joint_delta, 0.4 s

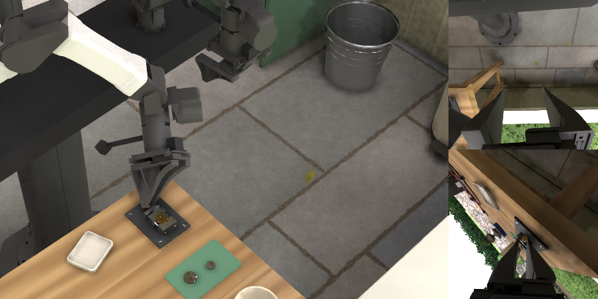R joints 51 49 83 43 148 34, 424 -56 22, 68 -50 -53, 4 75 -66, 15. L joints 10 9 107 63 91 12, 326 245 122, 2 1 -100, -3 100 1, 75. Camera 1106 -651 1195, -43 51 -75, 73 68 5

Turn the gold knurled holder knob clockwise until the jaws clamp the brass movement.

R501500499496497501495
